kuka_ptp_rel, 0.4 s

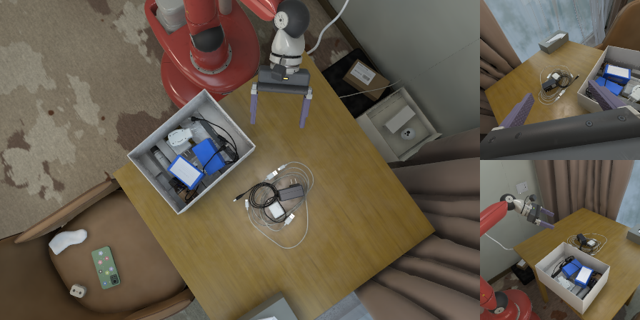R joints 13 -14 20 91 142 -64 53, 477 -45 237, 65 -53 -54, -64 -77 0, 105. Torso joints 185. Camera 549 -211 1050, -6 5 -100, 57 82 1

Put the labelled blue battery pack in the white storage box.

END
